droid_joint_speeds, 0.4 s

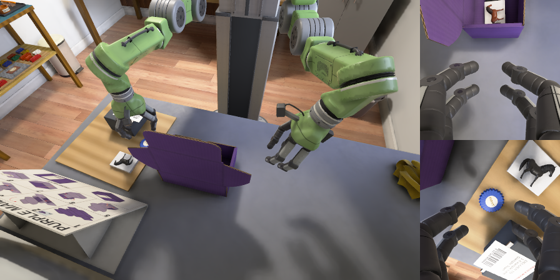R joints 3 -4 94 10 44 -125 99, 543 -221 99, 0 1 -100, 53 -85 -1, 65, tips 18 -40 147, 18 40 147, -18 40 147, -18 -40 147. L joints 15 -1 86 27 79 -138 47, 568 219 169, 14 -40 -91, -99 -4 -14, 30, tips 18 23 146, 18 -23 146, -18 -23 146, -18 23 146. Torso joints 658. Base. Camera 896 163 645, -55 -21 -81, -30 95 -4

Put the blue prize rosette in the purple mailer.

[0.01, -0.02, -0.09, 0.05, -0.07, 0.11, -0.08, 0.49, 0.000, 0.000, 0.000, 0.000, 0.000, 0.000, 0.000, 0.000, 0.000, 0.000, 0.000, 0.000, 0.00, 0.00, 0.00, 0.00, 0.00, 0.00, 0.00, 0.76, 0.000, 0.000, 0.000, 0.000, 0.000, 0.000, 0.000, 0.000, 0.000, 0.000, 0.000, 0.000, 0.000, 0.000, 0.000, 0.000]
